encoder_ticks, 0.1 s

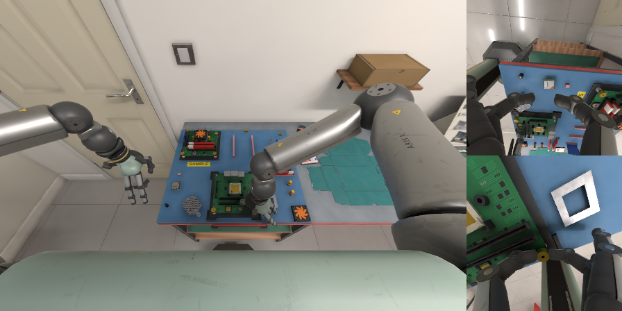R joints 91 19 -122 126 -63 -17 -56, 318 -88 38, -1 -1 -100, -35 -94 1, 14, tips 0 -19 128, 23 82 144, 0 13 130, -23 87 142. L joints 104 72 -116 119 -70 5 -44, 419 333 136, -1 -18 -98, 100 1 -1, 27, tips 0 24 129, 23 -102 129, 0 -21 130, -23 -102 129. Torso joints 775. Base. Head 0 54. Camera 127 2 692, 58 0 -81, 0 -100 0
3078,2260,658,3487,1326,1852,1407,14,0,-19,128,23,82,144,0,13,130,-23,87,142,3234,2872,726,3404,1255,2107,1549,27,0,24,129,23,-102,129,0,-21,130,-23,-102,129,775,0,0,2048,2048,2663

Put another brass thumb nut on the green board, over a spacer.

3077,2261,657,3484,1328,1851,1404,0,0,-17,128,23,82,144,0,10,129,-23,88,141,3234,2871,726,3403,1255,2107,1549,27,0,24,129,23,-102,129,0,-21,130,-23,-102,129,774,0,0,2048,2047,2663
